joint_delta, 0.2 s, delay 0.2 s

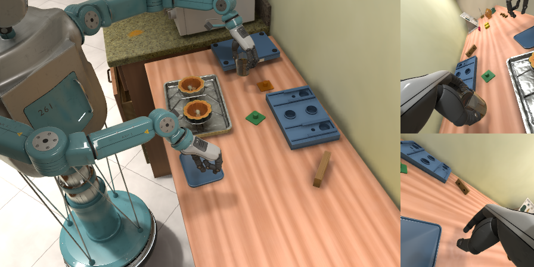R joints 84 -7 -90 54 53 -58 50, 593 99 103, 0 0 -100, 94 34 0, 9, tips 15 30 125, 15 64 126, 6 43 74. L joints 17 79 -10 79 96 -57 -25, 459 557 132, -1 -5 -100, -98 21 0, 41, tips 16 -16 124, 21 -72 125, 3 -73 125. Torso joints 364. Base. Camera 1002 -439 969, -43 54 -72, 84 54 -9

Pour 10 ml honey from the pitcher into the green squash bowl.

R499491501483503504491501t500500500i500500500m500500500 L518490493488492490494485t502468491i499521494m501512496 B463448513
